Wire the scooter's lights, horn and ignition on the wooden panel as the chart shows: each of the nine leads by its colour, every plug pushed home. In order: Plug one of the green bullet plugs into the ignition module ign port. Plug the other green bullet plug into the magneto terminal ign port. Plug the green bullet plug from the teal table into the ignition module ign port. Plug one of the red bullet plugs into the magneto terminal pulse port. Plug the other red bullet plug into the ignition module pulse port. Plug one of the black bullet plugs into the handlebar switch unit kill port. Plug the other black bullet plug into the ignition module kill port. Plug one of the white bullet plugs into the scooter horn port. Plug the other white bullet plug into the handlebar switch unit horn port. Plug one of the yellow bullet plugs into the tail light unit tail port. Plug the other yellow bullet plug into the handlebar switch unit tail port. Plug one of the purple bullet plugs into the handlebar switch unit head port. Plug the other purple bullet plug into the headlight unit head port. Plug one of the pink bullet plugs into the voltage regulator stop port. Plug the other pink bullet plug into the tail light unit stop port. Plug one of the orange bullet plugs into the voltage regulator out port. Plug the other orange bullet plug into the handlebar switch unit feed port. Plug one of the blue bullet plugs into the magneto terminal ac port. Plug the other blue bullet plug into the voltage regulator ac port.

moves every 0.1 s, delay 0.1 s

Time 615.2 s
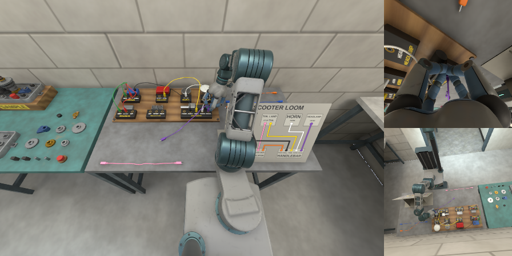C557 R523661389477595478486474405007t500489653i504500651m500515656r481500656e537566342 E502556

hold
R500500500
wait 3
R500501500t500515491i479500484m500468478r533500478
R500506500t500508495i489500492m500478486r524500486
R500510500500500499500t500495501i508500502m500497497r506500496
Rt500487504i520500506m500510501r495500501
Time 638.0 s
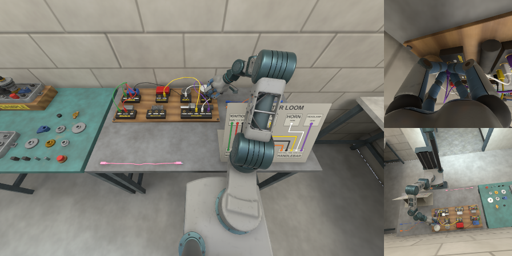C557 R521659418450582527420467450016t500485656i512500655m500520657r482500658e553567343 E502556

R501503500
R502503499
hold
R501503500
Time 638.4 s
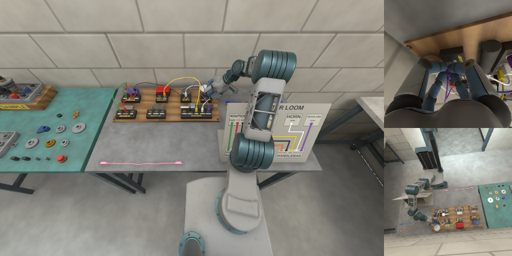C557 R521659418450582527420467450017t500485656i512500655m500520657r482500658e554567343 E502556

hold
hold
R500500500
R499498500
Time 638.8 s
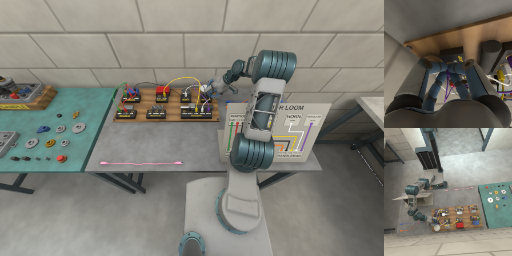C557 R521659418450582527420467450017t500485656i512500655m500520658r482500658e554567343 E502556

R498498501
R497499501
R498501501
R499503500
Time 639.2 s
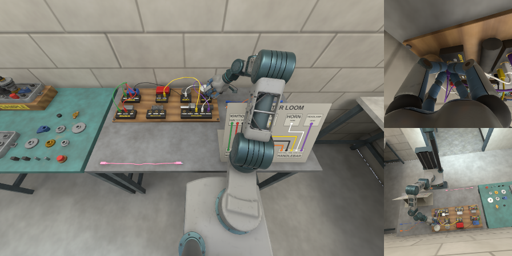C557 R520658418450582527420467450017t500485656i512500655m500520658r482500658e553567343 E502556

R500503500
R500503500
hold
hold
